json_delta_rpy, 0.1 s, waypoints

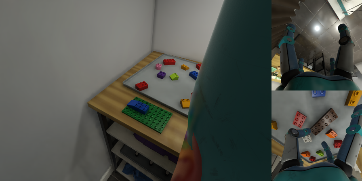R 33 -589 71, 0 0 -100, -99 -12 0, 45, tips 0 -30 123, 96 0 108, 0 29 123, -90 0 114. L 98 518 185, 0 0 -100, 0 -100 0, 126, tips 0 73 123, 73 0 123, 0 -73 123, -73 0 123. Base. Head -58 40. Camera 120 -72 374, 41 -65 -64, -85 -53 0

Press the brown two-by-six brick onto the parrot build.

{"right": {"position": {"x": 4.1, "y": -0.2, "z": -37.0}, "rotation": {"roll": 0.1, "pitch": 0.1, "yaw": 0.2}, "thumb": {"thumb_x": 0.0, "thumb_y": -0.1, "thumb_z": 0.0}, "index": {"index_x": -0.8, "index_y": 0.0, "index_z": 0.7}, "middle": {"middle_x": 0.0, "middle_y": 0.1, "middle_z": -0.1}, "ring": {"ring_x": -5.5, "ring_y": 0.0, "ring_z": -4.9}}, "left": {"position": {"x": 0.6, "y": 0.0, "z": -0.1}}, "head": {"pan": 0.6, "tilt": -0.3}}
